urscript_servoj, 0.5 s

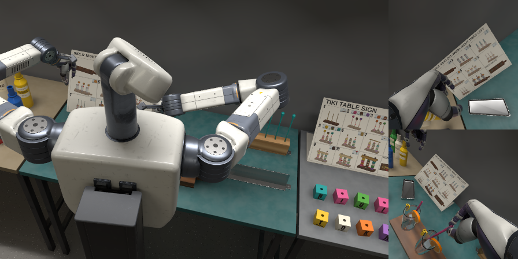R joints 93 33 -111 128 33 -65 98, 467 -21 286, 8 14 -99, 95 28 12, 0, tips 15 35 124, 17 52 126, 7 45 64, -10 42 57, -22 41 52. L joints 89 65 -96 93 75 -48 25, 622 361 314, 0 0 -100, -99 17 0, 27, tips 15 -18 124, 15 -76 126, 7 -44 74, -10 -40 66, -21 -39 59. Torso joints 871. Base. Camera -561 -174 1281, 71 1 -71, 8 -99 7
servoj([1.6287, 0.5827, -1.9443, 2.2287, 0.5776, -1.1380, 1.7169]) # right
rq_move(255) # right
set_thumb([0.015, 0.035, 0.124]) # right
set_index([0.017, 0.052, 0.126]) # right
set_middle([0.007, 0.045, 0.064]) # right
set_ring([-0.010, 0.042, 0.057]) # right
set_little([-0.022, 0.041, 0.052]) # right
servoj([1.5580, 1.1361, -1.6799, 1.6218, 1.3060, -0.8440, 0.4308]) # left
rq_move(183) # left
set_thumb([0.015, -0.018, 0.124]) # left
set_index([0.015, -0.076, 0.126]) # left
set_middle([0.007, -0.044, 0.074]) # left
set_ring([-0.010, -0.040, 0.066]) # left
set_little([-0.021, -0.039, 0.059]) # left
set_torso([0.871])
set_base([0.000, 0.000, 0.0000])

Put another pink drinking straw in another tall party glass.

servoj([1.4904, 0.5560, -2.0128, 2.1524, 0.3886, -1.1037, 1.7757]) # right
rq_move(254) # right
set_thumb([0.015, 0.042, 0.122]) # right
set_index([0.017, 0.045, 0.123]) # right
set_ring([-0.010, 0.041, 0.058]) # right
set_little([-0.021, 0.041, 0.052]) # right
servoj([1.5560, 1.1364, -1.6809, 1.6219, 1.3048, -0.8415, 0.4317]) # left
rq_move(184) # left
set_thumb([0.015, -0.017, 0.124]) # left
set_middle([0.007, -0.044, 0.073]) # left
set_torso([0.872])
